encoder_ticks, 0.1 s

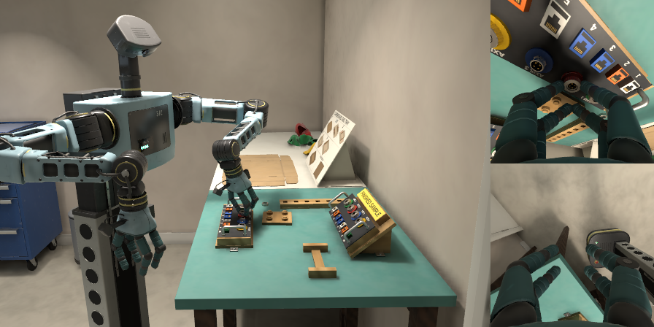R joints 102 93 -107 122 87 -86 -145, 364 -390 111, 0 0 -100, -99 11 0, 38, tips 18 -27 131, 19 27 131, -19 26 131, -19 -26 131. L joints 86 33 -104 121 -111 95 -118, 380 129 58, 16 28 -95, -88 47 0, 19, tips 19 18 130, 19 -18 131, -19 -7 127, -19 7 127. Torso joints 721. Base. Camera 951 -1045 561, -42 87 -26, 90 43 -3
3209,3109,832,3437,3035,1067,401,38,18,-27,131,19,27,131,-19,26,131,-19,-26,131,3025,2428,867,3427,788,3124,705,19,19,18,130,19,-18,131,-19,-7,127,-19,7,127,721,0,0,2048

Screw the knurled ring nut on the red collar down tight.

3210,3109,832,3437,3035,1067,402,38,18,-27,131,19,28,131,-19,27,131,-19,-26,131,3063,2478,816,3504,698,3026,396,5,19,17,131,19,-16,130,-19,-7,127,-19,7,127,721,0,0,2048
